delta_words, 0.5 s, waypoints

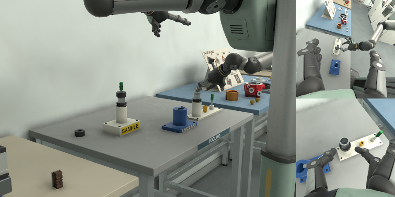R 275 351 1742, -44 65 62, 82 1 57, 48, tips 0 -33 145, 23 103 129, 0 32 146, -23 103 129. L 102 48 1577, 60 46 66, 80 -22 -56, 126, tips 0 76 145, 23 -74 147, 0 -74 147, -23 -74 147. Base. Camera 1369, 0 22 97, 100 0 0

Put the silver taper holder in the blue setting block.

R left 24 down 32 away 29 tipaway 0 close 12t500507500i500500501m500493500r500500501 L right 0 tipaway 0 B500500500
